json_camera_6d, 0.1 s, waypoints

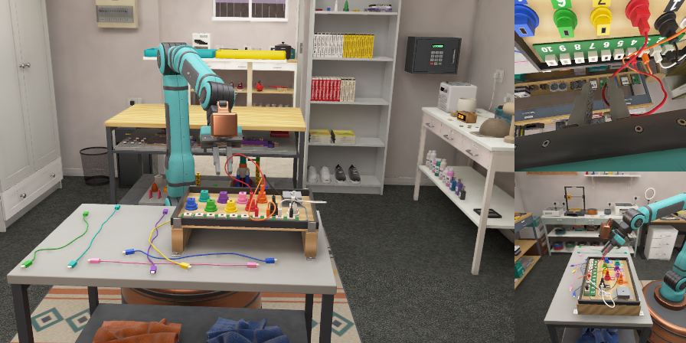R -89 -6 1312, 11 91 -39, 98 -3 19, 21. Camera 568, 2 -96 -29
{"arm": {"position": [-0.089, -0.006, 1.312], "rotation": [-0.159, 0.403, 0.901, 0.981, -0.034, 0.189], "gripper": 0.021}}

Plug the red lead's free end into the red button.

{"arm": {"position": [-0.149, 0.005, 1.269], "rotation": [-0.417, 0.149, 0.897, 0.894, -0.109, 0.434], "gripper": 0.021}}
